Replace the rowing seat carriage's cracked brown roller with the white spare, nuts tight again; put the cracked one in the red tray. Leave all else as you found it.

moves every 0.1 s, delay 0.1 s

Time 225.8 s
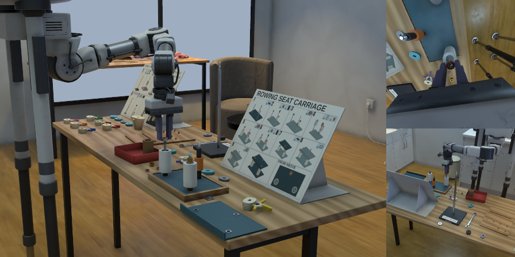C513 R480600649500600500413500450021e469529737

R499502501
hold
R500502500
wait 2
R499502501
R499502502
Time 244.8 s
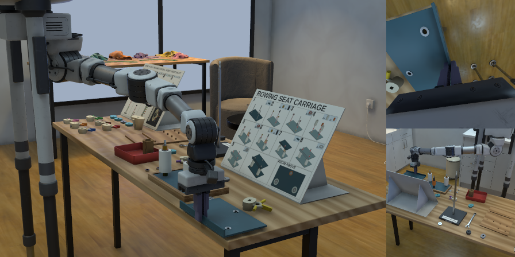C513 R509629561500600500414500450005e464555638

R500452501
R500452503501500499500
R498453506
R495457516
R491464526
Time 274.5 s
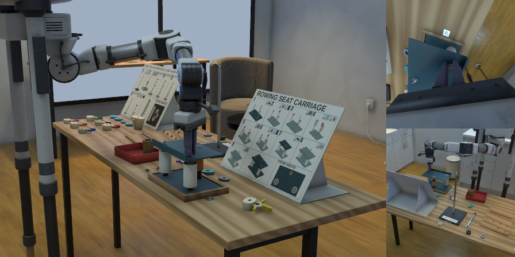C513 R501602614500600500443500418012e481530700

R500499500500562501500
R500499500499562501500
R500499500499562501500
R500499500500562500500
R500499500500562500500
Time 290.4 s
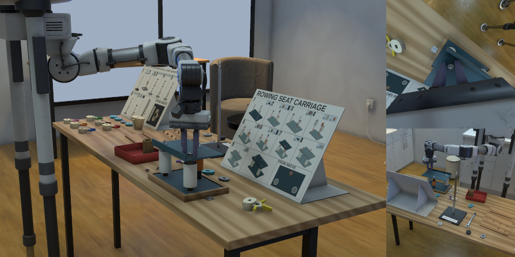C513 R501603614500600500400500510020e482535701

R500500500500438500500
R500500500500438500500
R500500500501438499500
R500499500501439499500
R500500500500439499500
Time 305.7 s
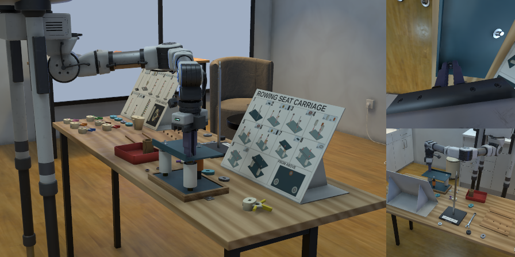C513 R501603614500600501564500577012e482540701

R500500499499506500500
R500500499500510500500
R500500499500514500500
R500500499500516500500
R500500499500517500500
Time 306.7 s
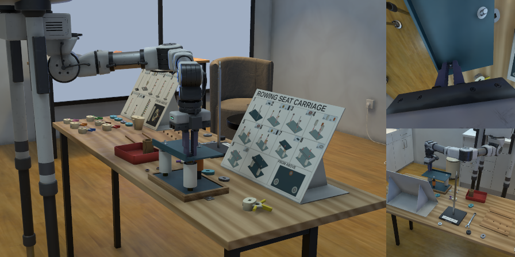C513 R501603614500600500590500544012e482540702

R500500499500500500510
R500500499500500500508
hold
hold
hold
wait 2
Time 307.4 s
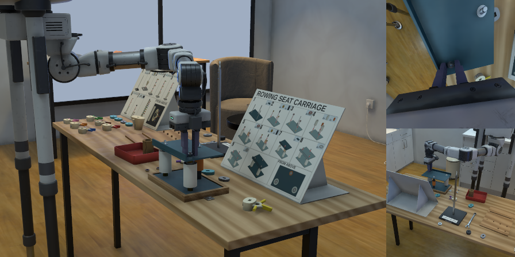C513 R501603614500600500590500544020e482540702

hold
R500500500500475500500
R500500500500450500500e500501500
R500500500500439500500
R500500500500438500500
R500500500501438499500
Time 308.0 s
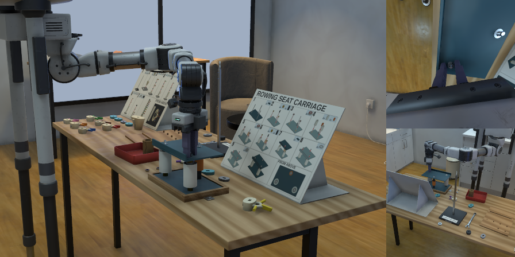C513 R501603614500600500542500591020e482540702

R500500500501438499500
R500501500500438499500
R500501501500438500500
R500500501500438500500
R500499500500438499500
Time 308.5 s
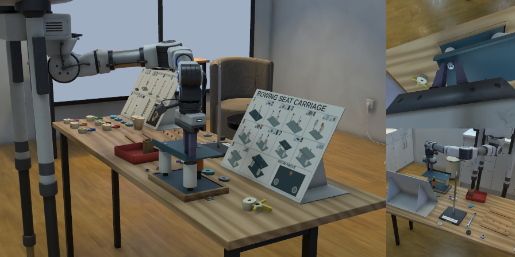C513 R501604614500600500445500584020e482538701

R500500499500438499500
R500500500500439500500
R500500500500439500500
R500500500501442499489
R500500500501463499500
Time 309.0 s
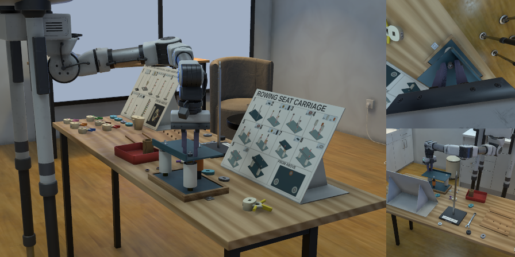C513 R501603614500600500403500477020e481534701

R500500500500486500500
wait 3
R499501500500500500496
hold
hold
R499501500500513501490
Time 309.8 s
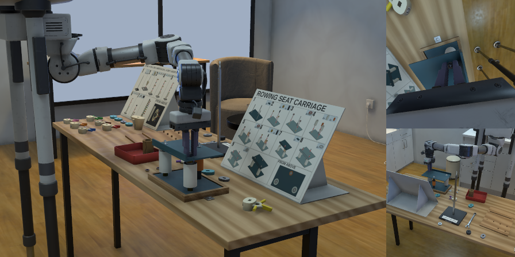C513 R501603614500600500410500456012e481533701

R499501500500525501500
R500501500500525500500
R500501500500520500500
R500501500500518501500
R500501500500518501500
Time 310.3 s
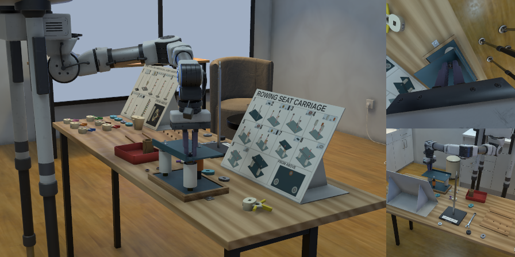C513 R501603614500600500401500486012e481534701

R500500500500500500500
hold
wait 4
R500500500500499500510
hold
hold
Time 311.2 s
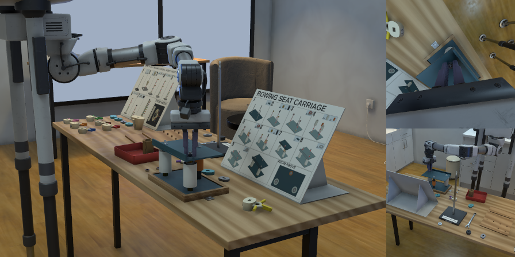C513 R501603614500600500400500492012e481535701

hold
hold
R500500500500500500500
hold
R500492501
R499480503
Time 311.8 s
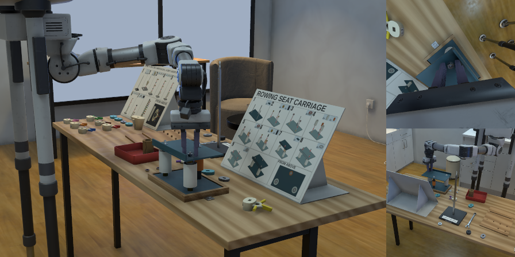C513 R501603614500600500400500492022e481535701

R494477515500490500500
R487485533500475500500
R481494545500465500500
R479498549500463500500
R478500550500463500500
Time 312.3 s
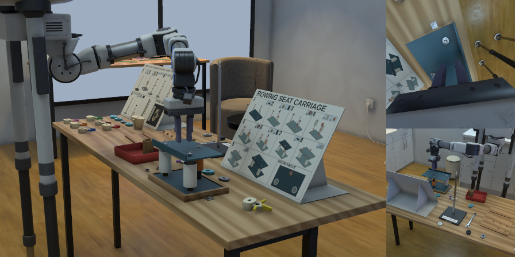C513 R494595631500600500413500451022e476527718

R479500550500463500503
R479500550500463500500
R479500550500463500500
R479500549500463501500
R479500549500462501500
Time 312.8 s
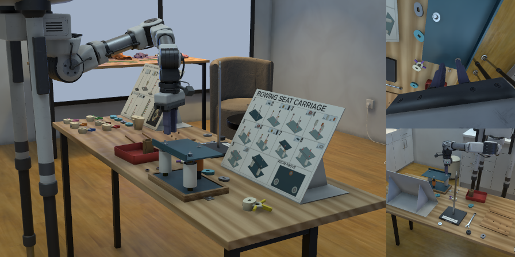C513 R483595657501600499463499407025e462519743

R479507548501461501500e466505541
R480516545501460500500e468516539
R485529535500469500500e476518528
R490540524500485500500e487518517
R494548512e500525508
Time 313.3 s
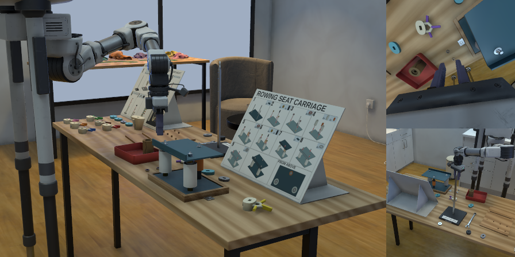C513 R474604677500600499518499402025e448523759

R497550504e509527500
R499543500
R500532500500500500500
R500519500
hold
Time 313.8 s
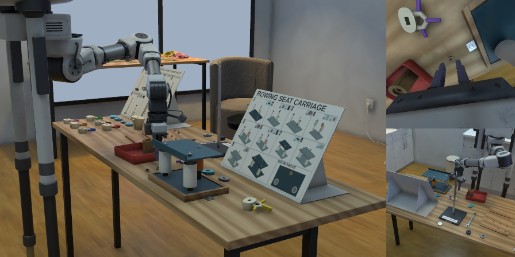C513 R473626679500600500519500402025e451535760

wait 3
R500500500
hold
hold
R500508499
R500514499
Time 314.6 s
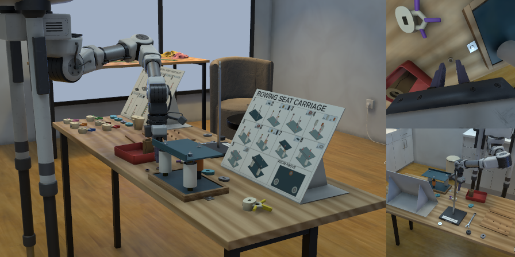C513 R473627679500600500519500402025e451537760

R500515499
R500511499500501500500
R500510499
R500508499
R500505500
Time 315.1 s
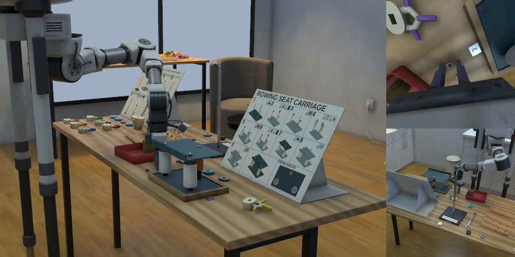C513 R473634678500600500518500402025e453541759

hold
hold
R500500500500500500481
hold
hold
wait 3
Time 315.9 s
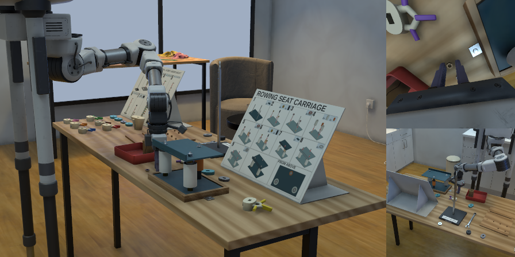C513 R473635678500600500518500402016e453541759

hold
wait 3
R500488501
R500475501
R500462501
R500454500
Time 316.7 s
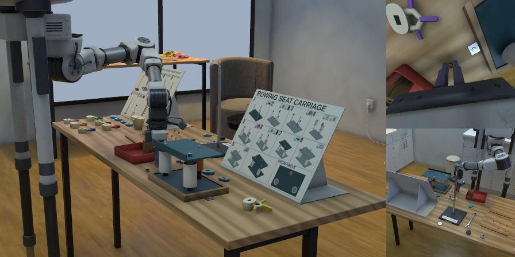C513 R473630679500600500518500402012e452538760

R501450500
R502450498501499500500
R508453492501496500500
R514458485500491501500
R522469476500477501500
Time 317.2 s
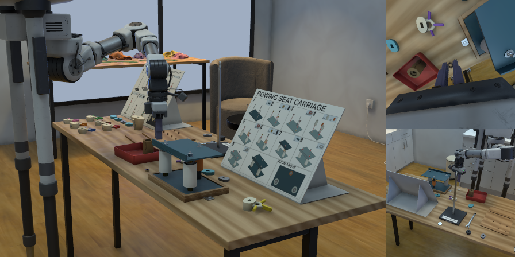C513 R475604677501600500520500402012e447523760

R528480470500462500500e525487471
R532491465500457500500e533505468
R533497463500458500500e534511465
R534501462500459499500e531505461
R534501462501459499500
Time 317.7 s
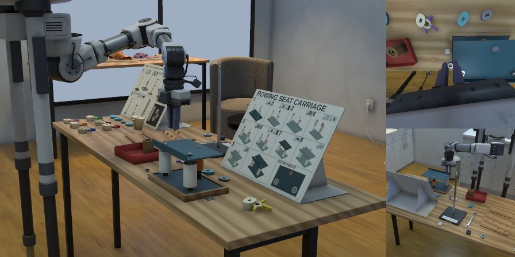C513 R491595659499600500578501437012e464521741

R534500463501460499500
R531501465500463499500
R524501473500471499500
R517500482500480499500
R509500491500490499500
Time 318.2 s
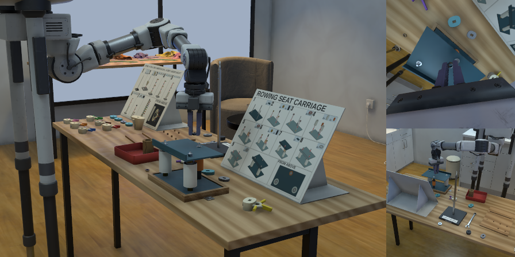C513 R506595642499600500600501495012e473520723

hold
hold
hold
hold
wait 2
R502509500
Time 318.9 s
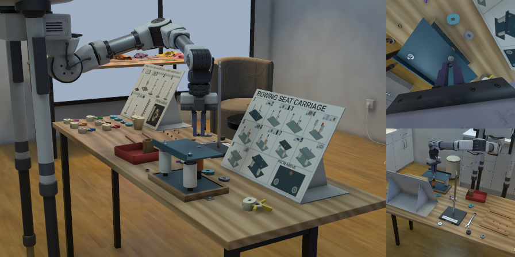C513 R508595641500600500600500500012e473520722

R503516500
R502516500
R501511500
R500508500
R500508500
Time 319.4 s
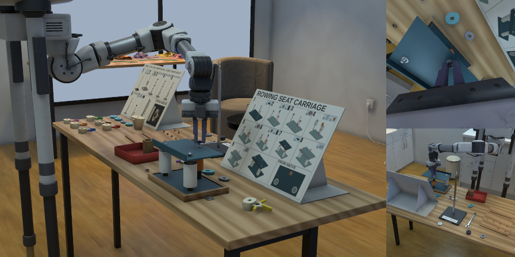C513 R508600641500600500600500500012e474523721

R500509501
R500508501
hold
hold
R500503501
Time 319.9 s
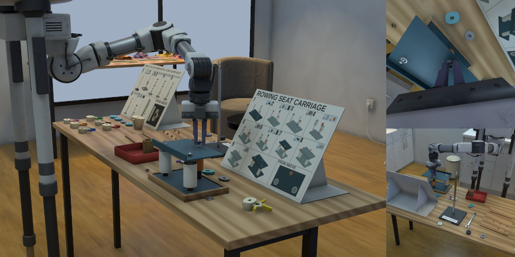C513 R508601641500600500600500500012e475523721

R500500501
hold
R501500501
hold
hold
hold
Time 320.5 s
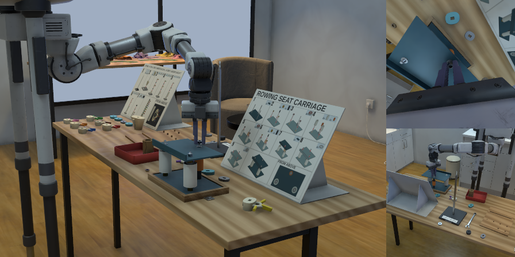C513 R508601641500600500600500500012e474523722

hold
R500501500
hold
R500502500
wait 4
R501502501
hold
R502501500
R501502499
hold
hold
R500502500
hold
R501502499
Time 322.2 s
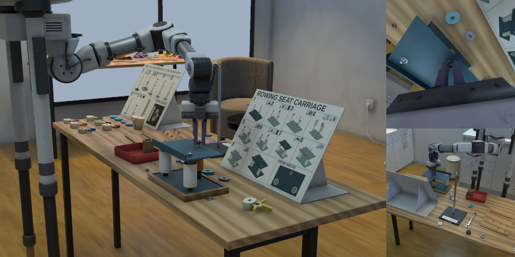C513 R508601641500600500600500500012e475523721

R501501499
R500500499
R500501499
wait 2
R499501500
R499502500
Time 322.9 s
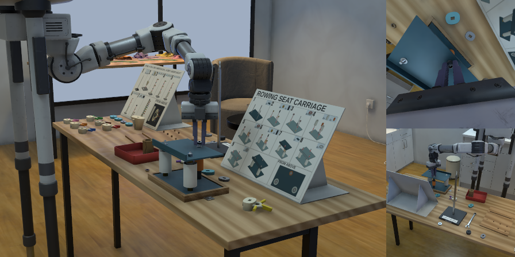C513 R508602641500600501600500500012e475523721

hold
R500502500
R500502500500500500500
R500502500
R500502500
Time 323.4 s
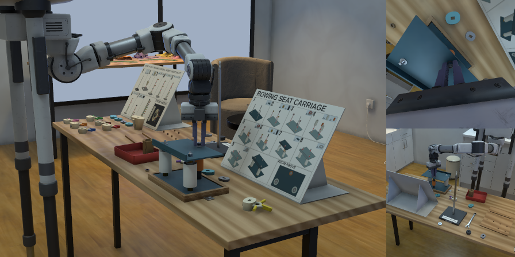C513 R508602641500600500600500500012e475524722

hold
R500503500
hold
R500502500500500499500
hold
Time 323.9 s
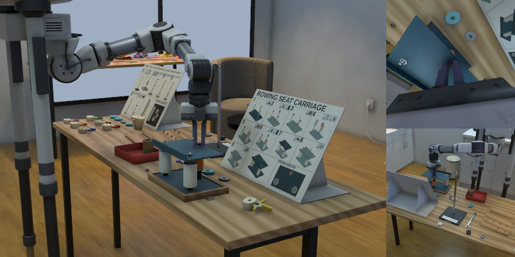C513 R508602641501600500600499500012e475524721

hold
R500500500
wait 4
R500501500500525501504
R500502500499550502500
R500502500499561501500
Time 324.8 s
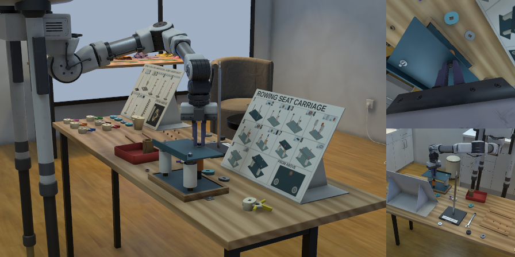C513 R508602641501600501599499487012e475524722

R500502500500562500500
R501502499500562500500
R501501499500562501500
R501501499499562501500
R501501499499562500500
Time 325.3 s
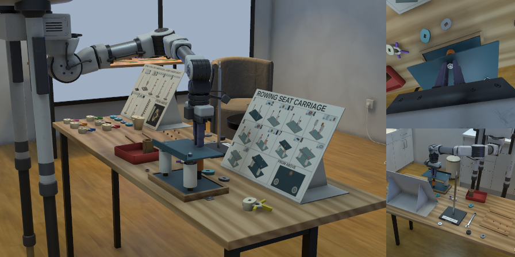C513 R508603641500600501533501405012e475529723

R501501498499562500500
R501501498499562500500
R501501498499562500500
R501501498499562500500
R501501497499562501500
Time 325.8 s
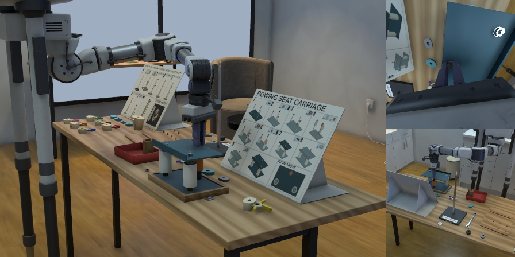C513 R508603642500600501429501430012e476533724

R500501497499562501500
R500501497499563501500
R500501497499563501500e501511501
R500501497499562501500
R499501497499562501500
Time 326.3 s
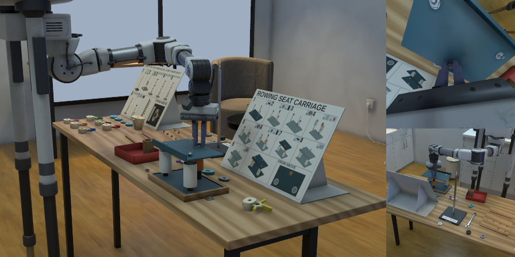C513 R508603642500600501410500544012e476538725

R499501497499562501500
R499501497499562501500
R499501498499562501500
R499501498499563501500
R499501498500563501500
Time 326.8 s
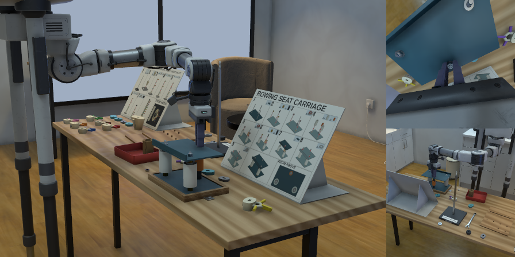C513 R508603641501600500489500599012e476540725

R499501498500558501510
R499501498500537501508
hold
hold
R500500500500500500500
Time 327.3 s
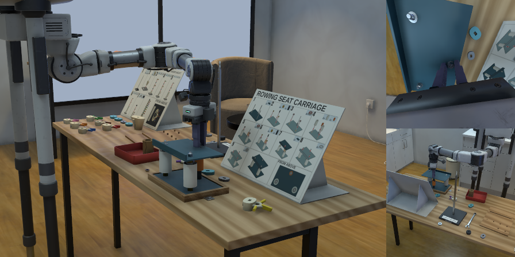C513 R508603641500600500563500578023e477541725

hold
hold
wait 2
R500500500500475500500
R500500500500450499500
R500500500500439499500e500500500
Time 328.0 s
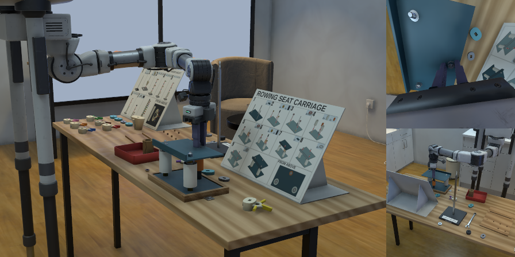C513 R508603641500600500552500585020e477541725

R500500500500439500500
R500500500500438500500
R500499500500438499500
R499499500500438499500
R500500500500438500500
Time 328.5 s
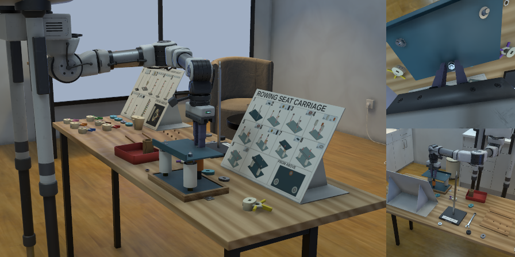C513 R508603641501600500437500578020e476539725

R500500500500438500500
R500499500500438499500
R500499500500438499500
R500500500500438500500
R500500500500438500500
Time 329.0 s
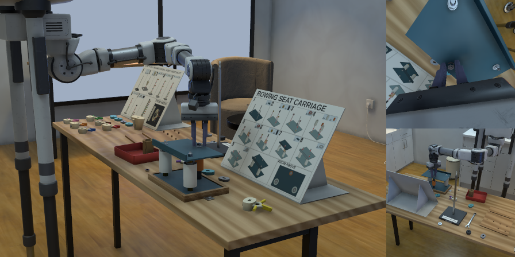C513 R508603641501600500401501488020e476536724

R500499500500438500500
R500499500500438499500
R500500500500438499500
R499500500500439500500
R500499500500439500500
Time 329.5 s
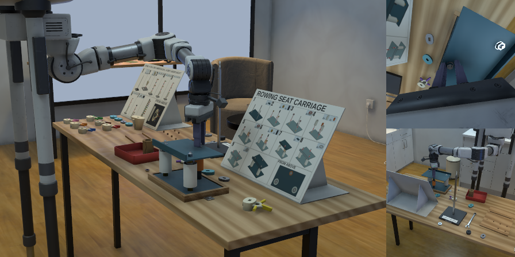C513 R508603641500600500479500402020e476531724

R500499500501438500500
R500500500501438500500
R500500500500438499500
R500500501500439499500e499493498
R499499501500447500500
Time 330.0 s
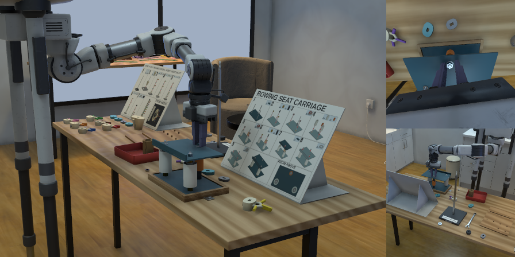C513 R508602641500600500571500430020e475527723

R500500500500458500489
R500500500500475500500
hold
R500500500
hold
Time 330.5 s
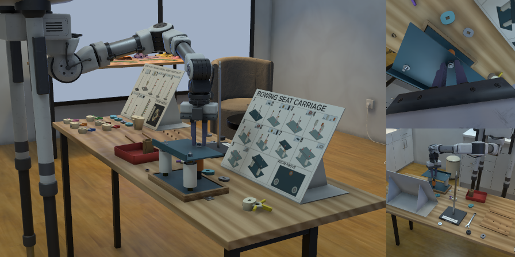C513 R508602641500600500599500485020e475524722

hold
hold
R500500500500500500496
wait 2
R500500500500525500500
R500500500500550500500
R500500500500561500500
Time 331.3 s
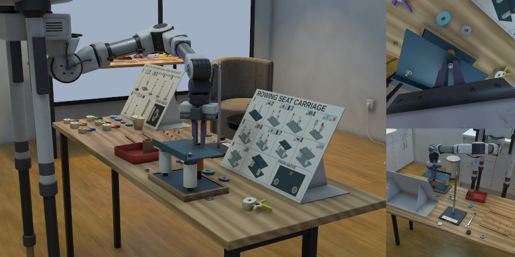C513 R508602641500600500588500452012e475526723

R500500500500561500500
R501500499500561501500
R501500499500562501500
R501500499499562500500
R501500499499562500500
